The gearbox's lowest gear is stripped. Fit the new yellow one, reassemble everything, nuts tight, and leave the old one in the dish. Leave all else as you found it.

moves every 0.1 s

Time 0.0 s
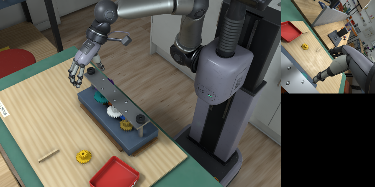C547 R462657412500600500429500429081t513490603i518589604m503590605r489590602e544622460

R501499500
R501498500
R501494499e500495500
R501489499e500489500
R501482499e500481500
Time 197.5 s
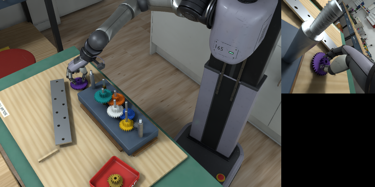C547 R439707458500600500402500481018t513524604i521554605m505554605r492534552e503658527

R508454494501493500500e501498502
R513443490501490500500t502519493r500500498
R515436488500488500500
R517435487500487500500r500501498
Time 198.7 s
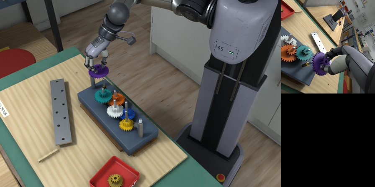C547 R466673437500600501417500445017t512524604i521554605m505554605r492536547e495647523

R512512491
R505506496499498500500
hold
hold
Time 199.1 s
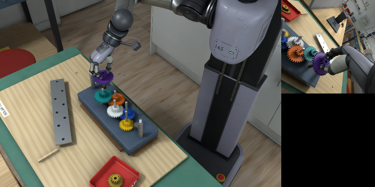C547 R468676435500600500418500442017t512524604i521554605m505554605r492536547e495646523

hold
R500500500500501500500
R500502500500502500500
R500506500
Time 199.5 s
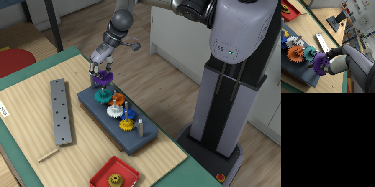C547 R468677436500600500418500443017t512524604i521554605m505554605r492536547e495647523

R500510500
R501514500
R501516500
R501516499
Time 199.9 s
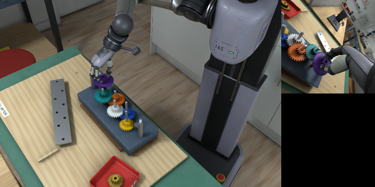C547 R468682436500600500418500443017t512524604i521553605m505554605r492536547e496647524

R501515499t503519494i497489497r500501499
R501513499
R501510500
hold
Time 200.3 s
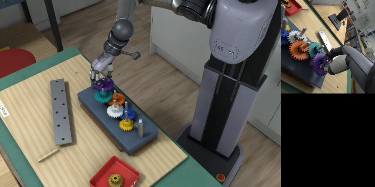C547 R468686436500600500417500444017t513524604i520554605m505554605r492537546e496648524

hold
R501500499
hold
hold
Rt501510497i499494498m500495498
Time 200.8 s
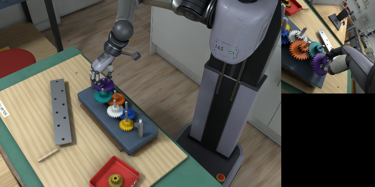C547 R468686436500600500417500444017t513524604i520554605m505554605r492537546e496648524

R500499499t500501500i500500501m500499500
Rt500499500i500502500m500502500
Rt500498500i500503500m500503500
Rt500497500i500503500m500504500
